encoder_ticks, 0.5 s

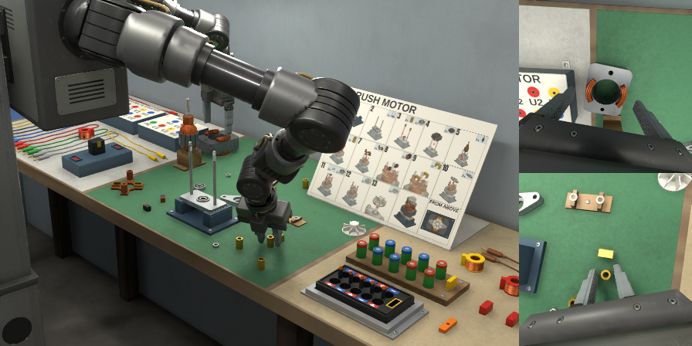R joints 66 49 -121 115 -17 -40 -82, 420 -254 900, 37 23 -90, 51 -86 -1, 30. L joints 83 14 -128 41 -56 24 -55, 660 298 966, 0 0 -100, -3 -100 0, 104. Torso joints 928. Base. Camera -479 -1361 1678, 57 72 -40, 79 -61 1
2803,2610,668,3353,1849,1590,1114,30,2995,2202,587,2514,1406,2321,1424,104,928,0,0,2048

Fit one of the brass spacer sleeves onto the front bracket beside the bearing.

2802,2609,668,3354,1851,1585,1112,11,2994,2201,586,2513,1406,2322,1423,104,928,0,0,2048
